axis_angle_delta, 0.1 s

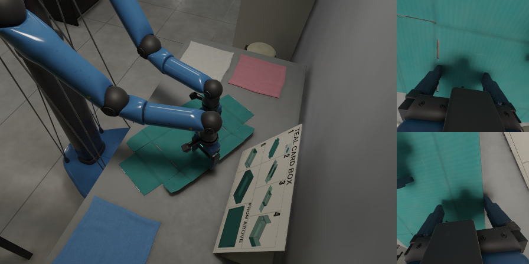R 615 -116 41, -3 2 -100, 87 -49 -3, 94. L 576 53 15, 0 0 -100, -49 -87 0, 94. Base. Camera 721 -658 934, -15 58 -80, 94 33 6

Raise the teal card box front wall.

right position: -0.6 0.6 0.4; rotation: 0.36 0.93 0.12 1.4
left position: -0.1 0.0 -1.7; rotation: 0.00 0.10 0.99 0.5; gripper: 9.4
